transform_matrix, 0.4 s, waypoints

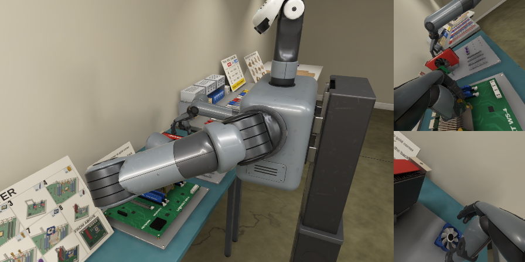R 585 -441 54, 0 1 -100, 100 -5 0, 76, tips 17 0 123, 28 93 125, 6 93 125, -13 41 67. L 424 -44 78, 0 1 -100, -29 96 1, 5, tips 17 -35 123, 24 -57 125, 6 -57 124, -13 -41 58. Base. Camera -33 741 702, 37 -83 -43, -91 -41 0
right matrix: 0.048 0.999 -0.003 0.585 0.999 -0.048 0.007 -0.441 0.006 -0.003 -1.000 0.054; gripper: 0.076; thumb: 0.017 0.000 0.123; index: 0.028 0.093 0.125; middle: 0.006 0.093 0.125; ring: -0.013 0.041 0.067
left matrix: -0.957 -0.290 0.003 0.424 -0.290 0.957 0.007 -0.044 -0.005 0.006 -1.000 0.078; gripper: 0.005; thumb: 0.017 -0.035 0.123; index: 0.024 -0.057 0.125; middle: 0.006 -0.057 0.124; ring: -0.013 -0.041 0.058
base: 0.000 0.000 0.000

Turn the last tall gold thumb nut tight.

right matrix: 0.049 0.999 -0.003 0.584 0.999 -0.049 0.007 -0.442 0.007 -0.003 -1.000 0.055; thumb: 0.017 0.000 0.124; ring: -0.013 0.040 0.067
left matrix: -0.946 0.325 0.005 0.427 0.325 0.946 0.013 -0.041 0.000 0.014 -1.000 0.078; gripper: 0.000; thumb: 0.018 -0.048 0.118; index: 0.023 -0.049 0.122; middle: 0.006 -0.051 0.121; ring: -0.013 -0.042 0.057
base: 0.000 0.000 -0.001
